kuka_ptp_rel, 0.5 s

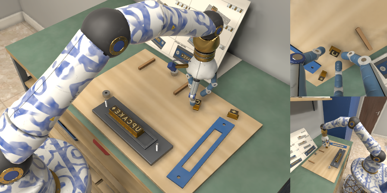R joints 4 46 8 71 -6 64 -25, 629 5 66, -1 1 -100, 88 47 -1, 34, tips 0 -44 147, 14 8 147, -13 8 147. Torso joints 521. Base. Camera 103 -476 778, 39 58 -72, 82 -58 -2

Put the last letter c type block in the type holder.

PTP_REL {A1 0.10, A2 1.44, A3 0.13, A4 -1.00, A5 -0.04, A6 -0.46, A7 -0.63}
GRIP(34.0)
